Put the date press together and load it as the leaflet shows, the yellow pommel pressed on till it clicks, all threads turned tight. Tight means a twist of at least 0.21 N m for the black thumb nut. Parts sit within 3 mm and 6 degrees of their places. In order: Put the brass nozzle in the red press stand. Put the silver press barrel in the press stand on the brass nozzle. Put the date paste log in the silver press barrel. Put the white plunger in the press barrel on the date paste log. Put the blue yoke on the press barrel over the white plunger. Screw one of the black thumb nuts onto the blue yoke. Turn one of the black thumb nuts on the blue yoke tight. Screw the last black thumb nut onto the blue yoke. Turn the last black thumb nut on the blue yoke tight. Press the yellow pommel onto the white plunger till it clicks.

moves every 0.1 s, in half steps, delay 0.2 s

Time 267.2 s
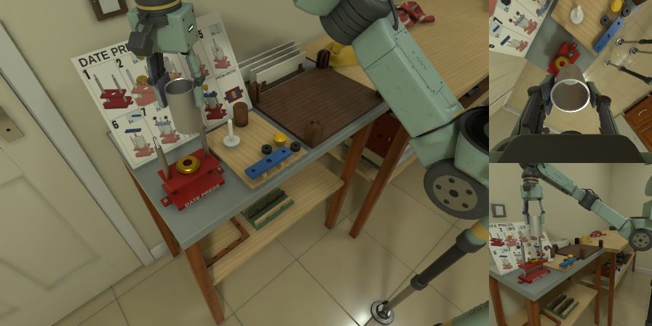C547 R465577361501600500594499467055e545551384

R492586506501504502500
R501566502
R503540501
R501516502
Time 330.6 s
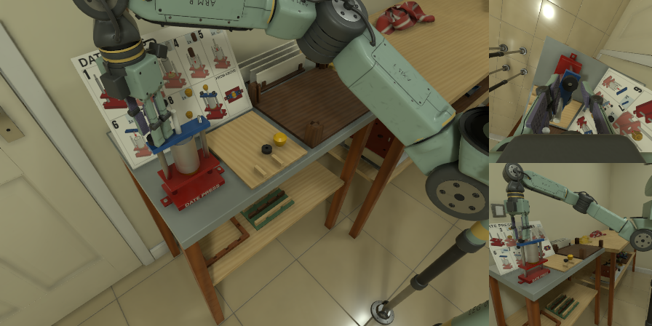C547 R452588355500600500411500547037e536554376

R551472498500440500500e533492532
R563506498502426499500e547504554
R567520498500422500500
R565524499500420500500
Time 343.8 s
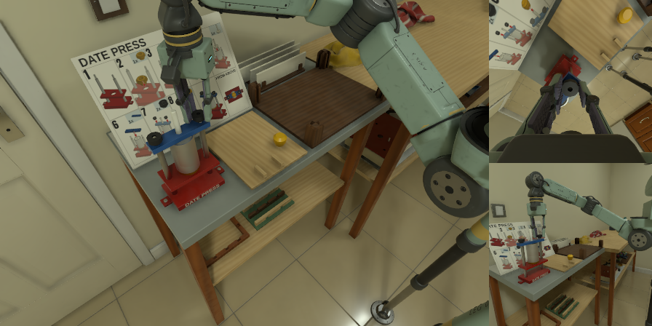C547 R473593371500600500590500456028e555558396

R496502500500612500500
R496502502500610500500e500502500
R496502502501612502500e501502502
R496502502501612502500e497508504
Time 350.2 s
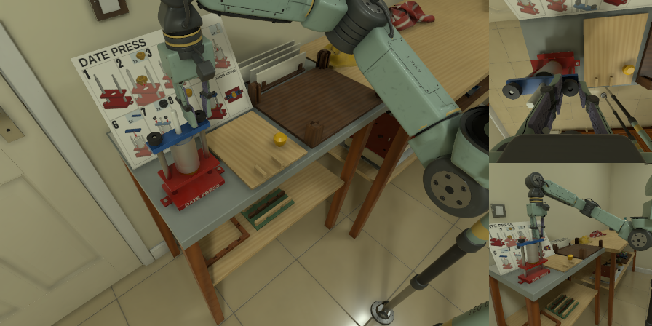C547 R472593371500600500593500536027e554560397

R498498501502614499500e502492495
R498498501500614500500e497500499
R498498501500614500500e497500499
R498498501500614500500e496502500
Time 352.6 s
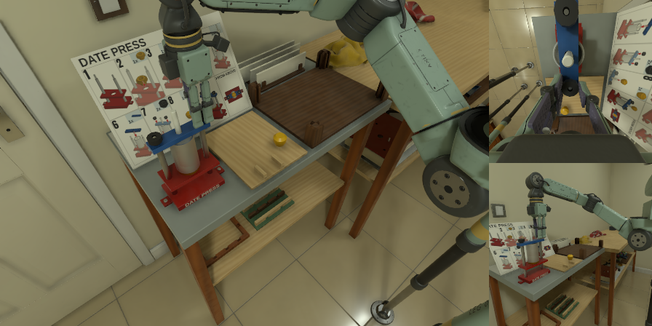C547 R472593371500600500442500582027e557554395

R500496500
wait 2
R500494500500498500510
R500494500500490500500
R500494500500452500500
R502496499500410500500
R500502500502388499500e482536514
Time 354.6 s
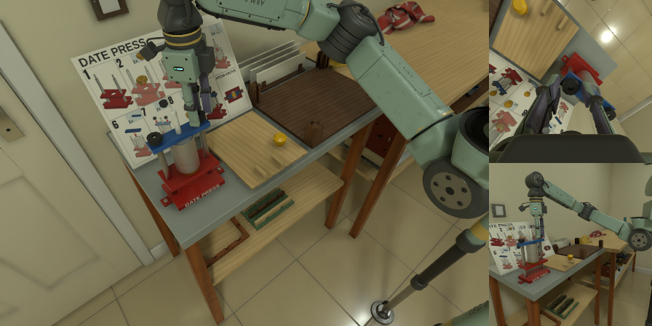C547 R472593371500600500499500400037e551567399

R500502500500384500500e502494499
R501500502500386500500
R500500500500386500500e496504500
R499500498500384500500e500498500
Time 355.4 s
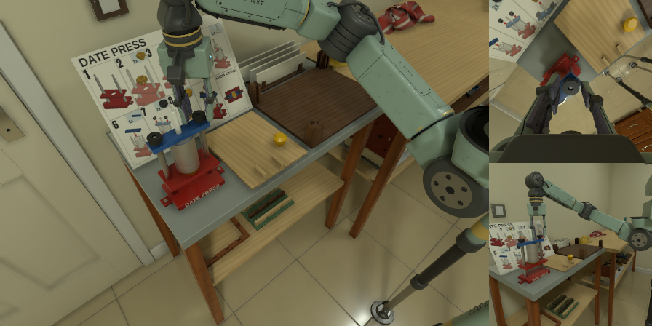C547 R472593371500600500600500510037e551567399

R500500500500386500500e502496499
R501500502500386500500
R500500500500384500500
R500502500500386500500e494512501
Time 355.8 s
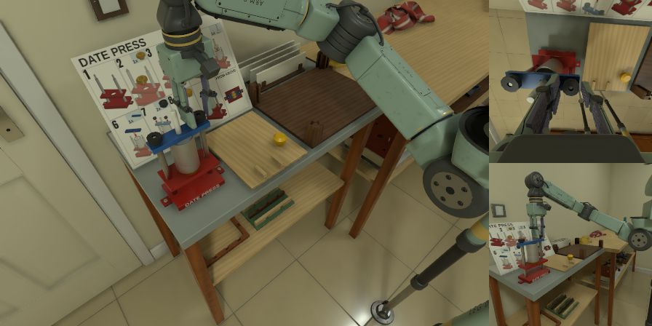C547 R472593371500600500560500580037e551567399

R500500500500392500500e504492498
R502498499500434500500
R500498500500474500500
hold
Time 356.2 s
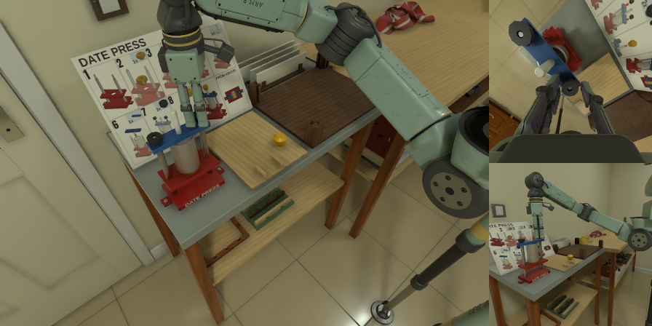C547 R472593371500600500487500599037e550567399

hold
hold
hold
R500502500
hold
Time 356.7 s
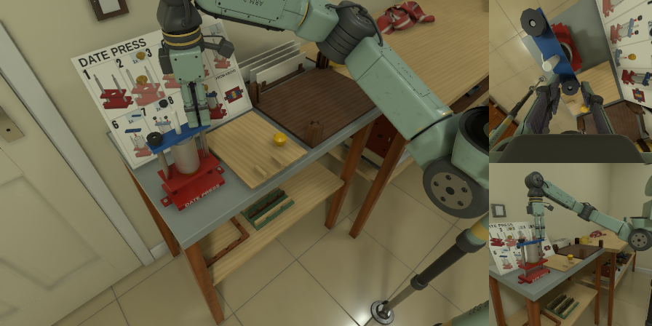C547 R472593371500600500482500598037e550568399

hold
hold
R500500500500502500463
R500500500500512500500
R500500500500550500500
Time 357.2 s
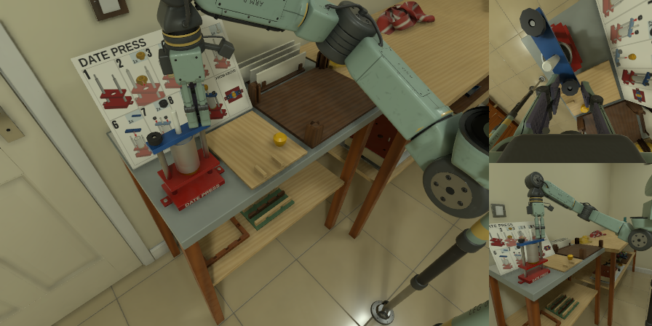C547 R472593371500600500482500598037e550568399

R500500500500590500500
R500500500500610500500
R500500500500612500500
R500500500502616499500e515466490
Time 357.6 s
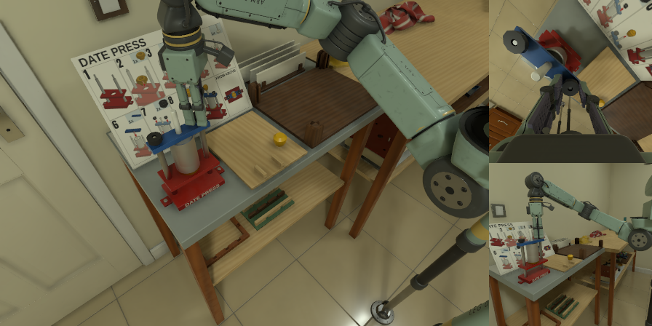C547 R472593371500600500535500594028e552565399

R500500500502614499500
R500500500500612500500
R500500500500616500500e508482494
R498500501502614499500e502492495
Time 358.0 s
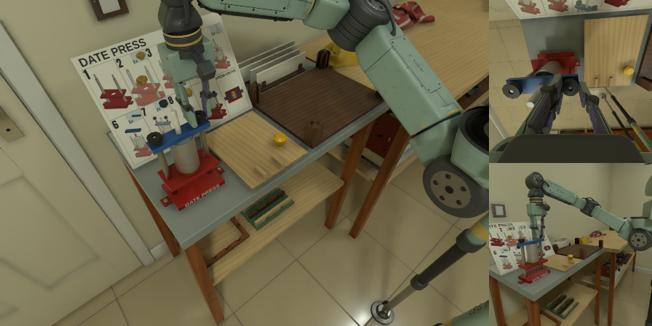C547 R472593371500600500593500536027e555558397

R498500501502614499500e497502499
R498500501500614500500e496502500
R498500501500616500500e496504502
R498498501500614500500e497500499
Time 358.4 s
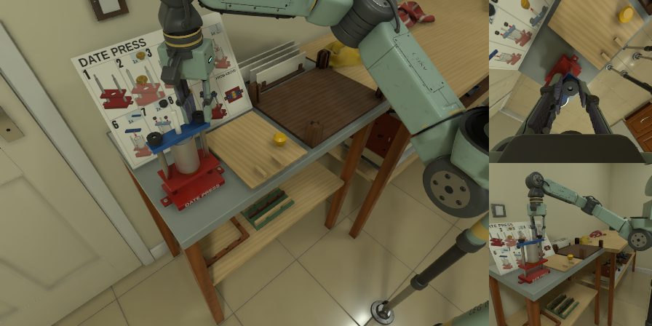C547 R473593371500600500589500455027e555558396

R498498501500614500500e501494497
R498498501500612500500e499500498
R498498501500616500500e499500498
R498498501500616500500e496504500
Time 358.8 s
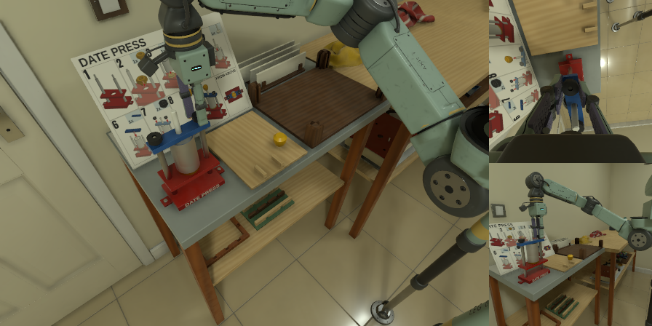C547 R473593371500600500528500404027e555557396

R498498501500616500500
R498498501500616500500e497500499
R499498503500614500500e500500500
R499498503500614500500e496506502
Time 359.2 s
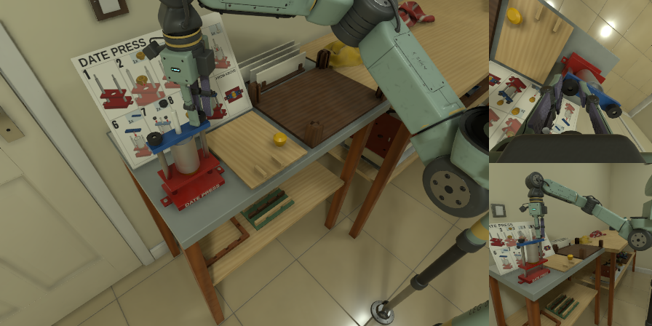C547 R472593371500600500447500415027e555557396

R499498503500616500500e500498500
R499498503500614500500e496504502
R499498503502616499500e499498498
R499498503502616499500e499500498
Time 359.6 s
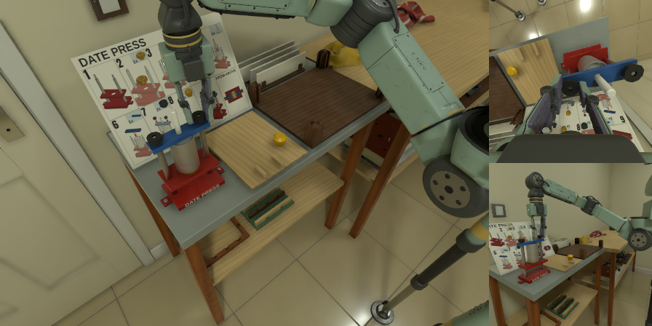C547 R472593371500600500402500481027e555558397

R499498503502614499500e501496497
R501498502500616500500
R501498502500606500500
R501498502500568500500
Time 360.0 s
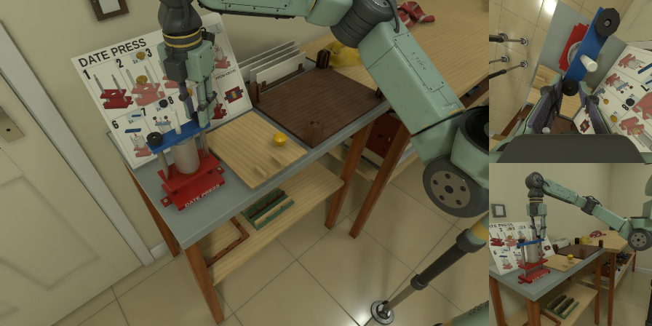C547 R472593371500600500421500561027e556556396

R501498502502528499500
hold
hold
R500498500500498500510
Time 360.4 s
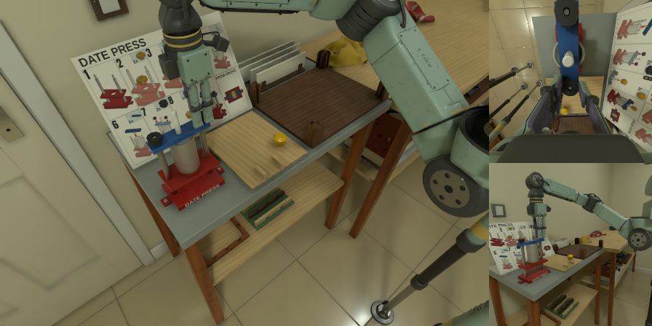C547 R472593371500600500443500582027e557554395

R500498500500488500500
R500498500500452500500
R500500500500412500500e486530512
R500502500500394500500
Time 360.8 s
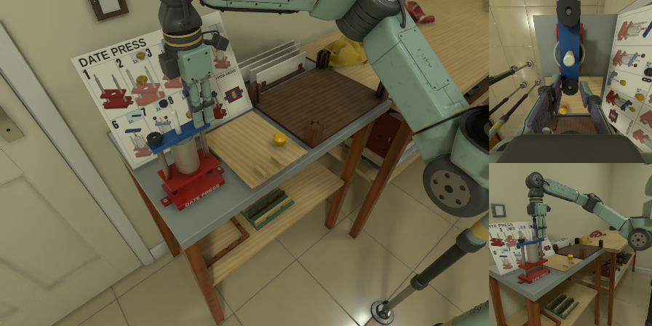C547 R472593371500600500431500573038e556555395

R500500500500392500500
R500500500502388499500
R500500500502390499500
R500500500500388500500
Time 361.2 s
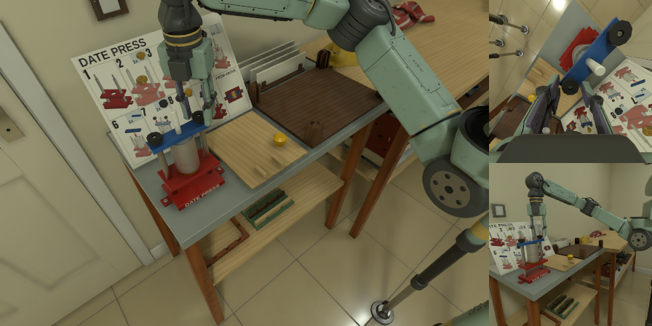C547 R472593371500600500400500503038e554561398

R500500500500388500500
R500500500500388500500
R499502498500390500500e492514502
R499500498500392500500e498504501
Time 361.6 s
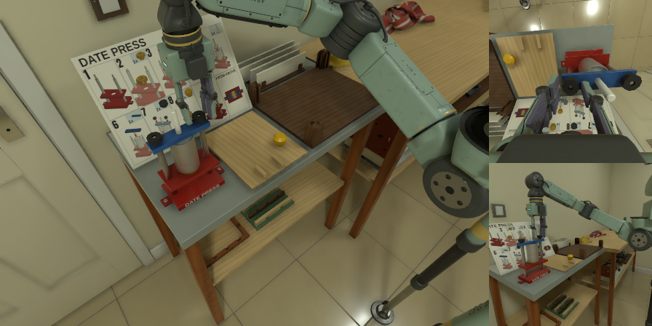C547 R472593371500600500429500429038e551566399

R500500500500390500500
R501500502500390500500e502496499
R501502502500388500500
R501498502500388500500
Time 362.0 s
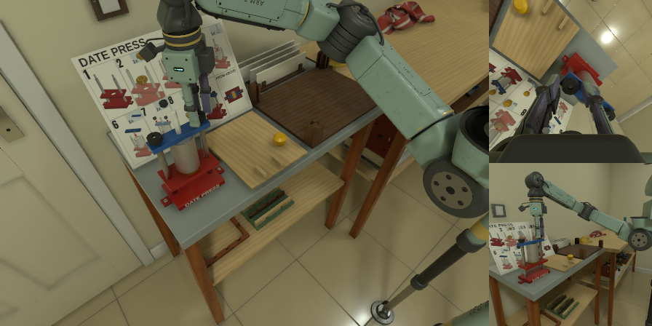C547 R472593371500600500501500400038e551567399

R499500498500390500500e502496499
R499500498500392500500
R502498499500390500500e500498500
R500500500500388500500e502494499
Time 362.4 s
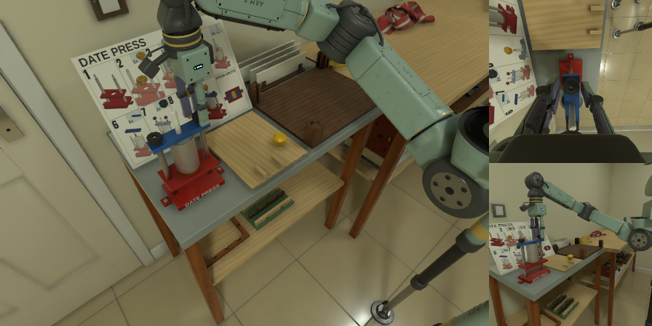C547 R472593371500600500572500431038e551567399

R499500503500390500500
R500500500500390500500e498506501
R500502500500390500500e502496499
R500500500500388500500
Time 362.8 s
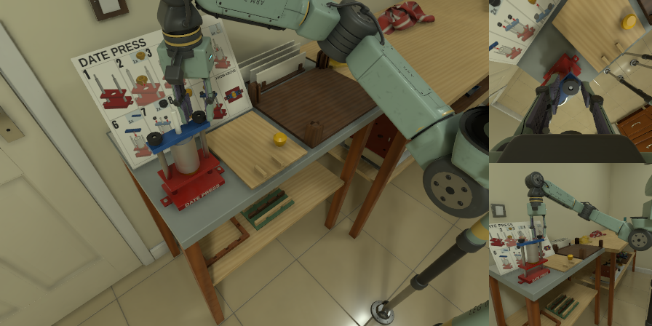C547 R472593371500600500600500504038e551567399

R500498500500390500500e502496499
R500502500500388500500e502494499
R501500502500390500500
R500500500500392500500
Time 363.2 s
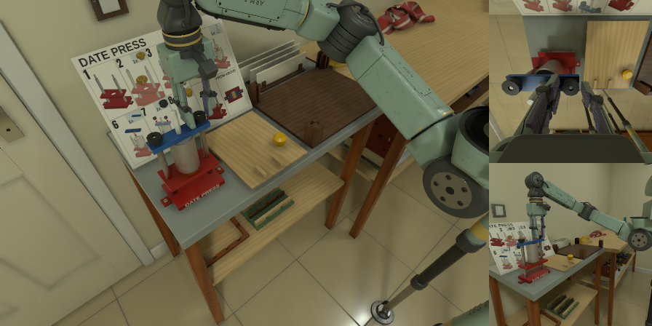C547 R472593371500600500565500576038e551566399

R500500500500398500500e494508501
R499500498500434500500
hold
R500500500500496500500
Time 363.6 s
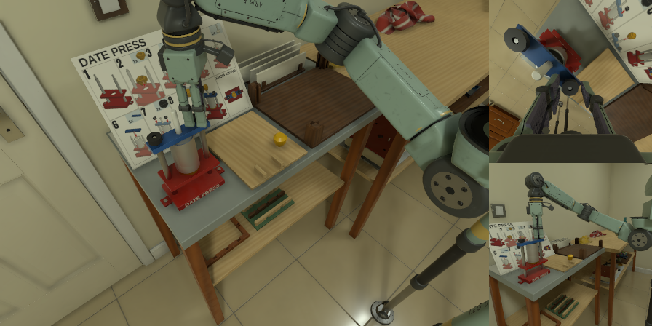C547 R472593371500600500504500600038e550568399

hold
R500500500
R500500500500502500462
hold
R500500500500510500500
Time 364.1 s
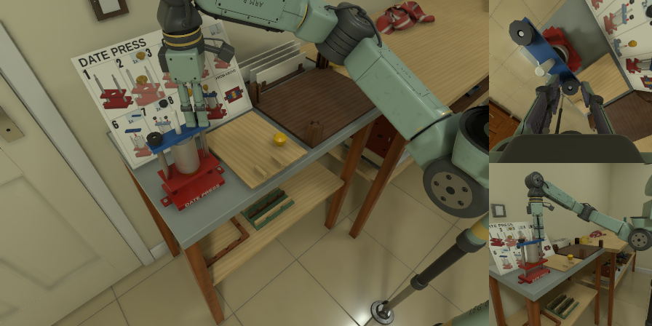C547 R472593371500600500502500600038e550568399

R500500500500548500500
R500500500500586500500
R500500500500604500500
R500500500500608500500
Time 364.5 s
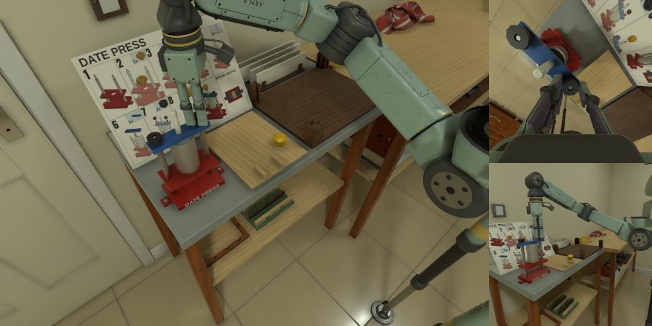C547 R472593371500600500525500597028e551567399

R500500500500608500500e516468492
R500500500500610500500
R500500500502610499500
R498500501502610499500
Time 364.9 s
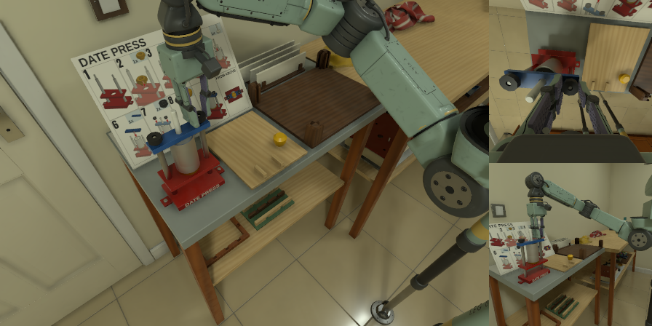C547 R472593371500600500586500552028e554561398

R498500501500610500500e503492496
R498500501500608500500
R498500501500606500500e497500499
R498500501500608500500e496504500
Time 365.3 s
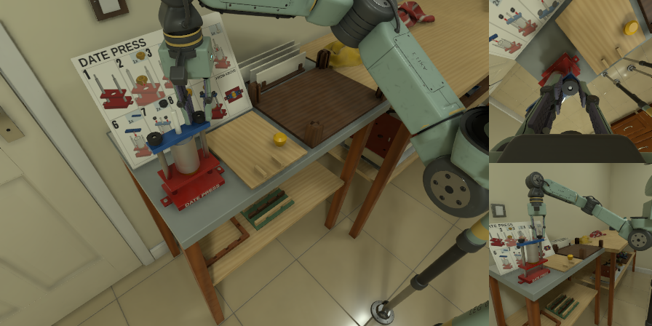C547 R473593371500600500597500474027e556557396

R498500501500608500500e497500499
R498500501500608500500e498502501
R498500501500610500500
R498500501500608500500e496502500
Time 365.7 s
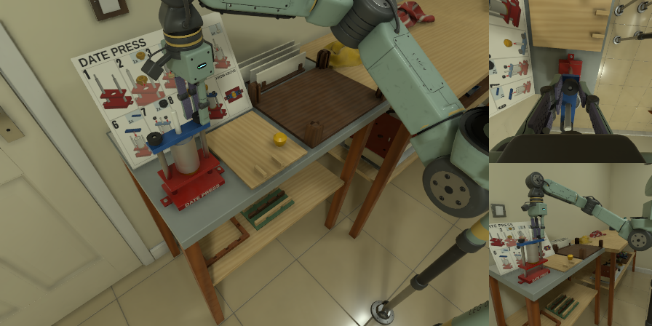C547 R473593371500600500551500414027e555558397

R498500501500610500500
R498500501500608500500e497502499
R499500503500608500500e498504501
R499498503500608500500e495508503
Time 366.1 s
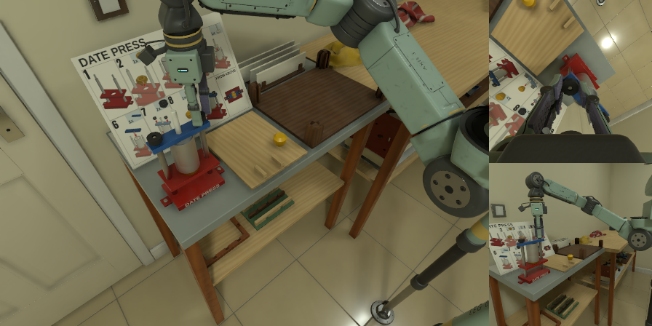C547 R472593371500600500474500403027e556557396

R499498503500610500500e498502501
R499498503500610500500e501496497
R499498503500608500500e500500500
R499498503500608500500
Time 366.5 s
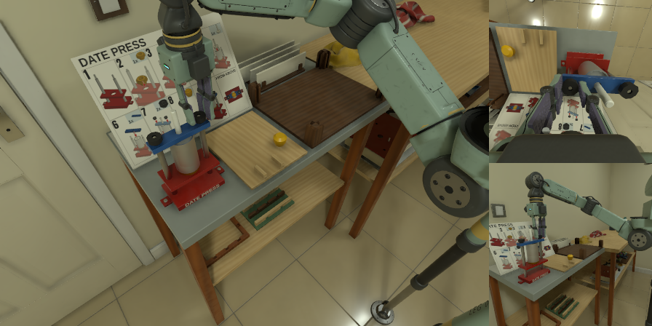C547 R472593371500600500413500450027e555558396

R499498503500608500500e498502501
R499498503500602500500
R501498502500566500500e502498499
R500498500502526499500
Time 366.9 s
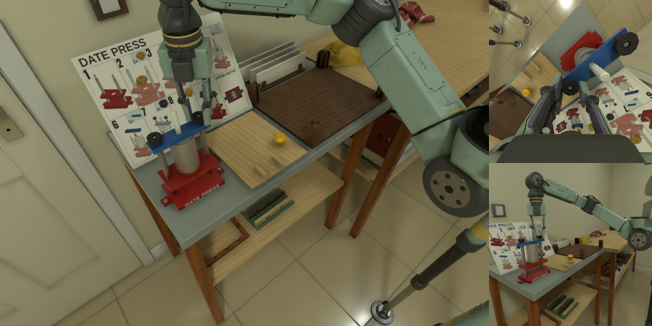C547 R472593371500600500403500526028e555557396

hold
R500498500500502500500
hold
R500498500500508500500
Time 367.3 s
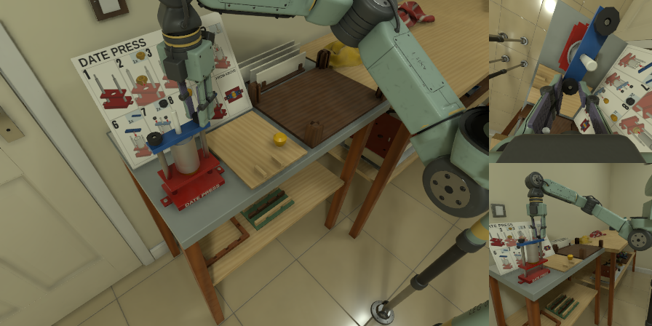C547 R472593371500600500410500544028e555557396

R500498500500540500500
R500498500500568500500
R499500498501556502500
hold
